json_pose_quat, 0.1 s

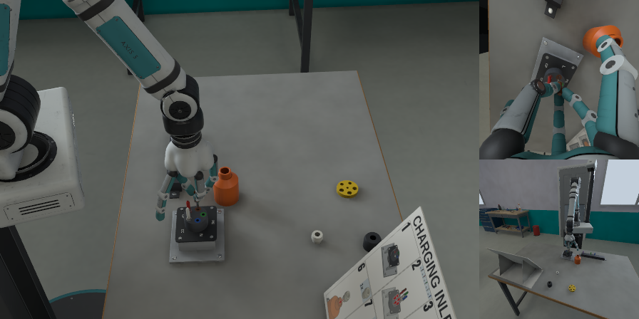R 386 -68 130, 3 -1 -100, 70 -72 3, 4, tips 0 -10 146, 89 -29 145, 6 9 146, -6 8 146, -89 -29 145. Base. Camera 262 -932 1035, 18 70 -69, 96 -28 -3
{"arm": {"position": [0.386, -0.068, 0.130], "rotation": [0.010, 0.926, 0.376, 0.013], "gripper": 0.004, "thumb": [0.000, -0.010, 0.146], "index": [0.089, -0.029, 0.145], "middle": [0.006, 0.009, 0.146], "ring": [-0.006, 0.008, 0.146], "little": [-0.089, -0.029, 0.145]}, "base": [0.000, 0.000, 0.000]}

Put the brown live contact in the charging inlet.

{"arm": {"position": [0.387, -0.069, 0.124], "gripper": 0.002, "thumb": [0.000, 0.011, 0.132], "index": [0.090, -0.029, 0.145], "middle": [-0.005, -0.007, 0.133], "ring": [0.006, -0.006, 0.134]}}
